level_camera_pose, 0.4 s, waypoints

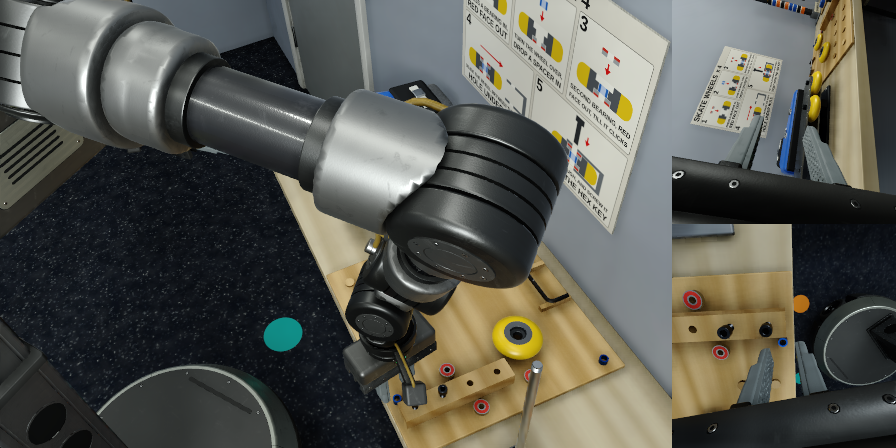R -23 808 417, 0 100 0, -86 0 -52, 26. L -297 723 875, 92 0 -40, 0 100 0, 46. Camera 1605, -10 74 66, 99 13 0
R494702354500600500414500448026 L426681469592500460500600500046

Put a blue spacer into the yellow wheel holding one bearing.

R494710355500600500414500448026
